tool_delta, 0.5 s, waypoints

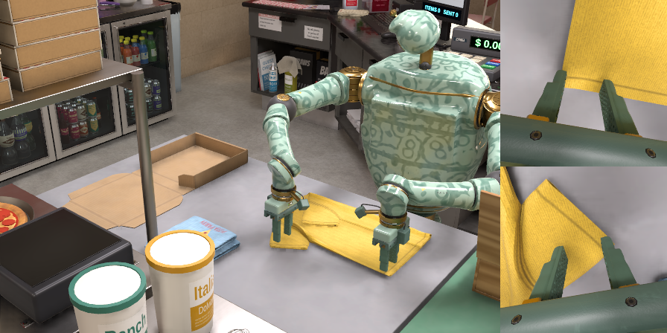R 80 926 1491, -1 100 0, -65 -1 -76, 39. L 352 928 1351, 1 100 0, 64 -1 77, 39. Base. Camera 1810, -1 43 90, 100 1 0

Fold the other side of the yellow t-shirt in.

R500499522500500500500 L503502522 B500500500
